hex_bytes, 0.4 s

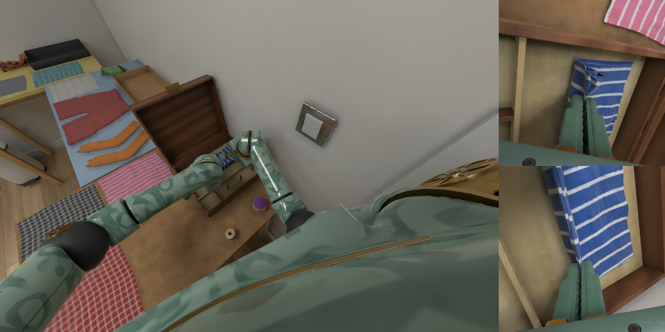R -59 574 442, -32 87 37, -58 -49 65, 2. L -183 572 333, -33 87 37, -57 -50 65, 2. Base. Camera 619, 0 82 57, 100 0 0

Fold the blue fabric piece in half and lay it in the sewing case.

7FC72D828800800800FE580073182B800800800FDC800800800
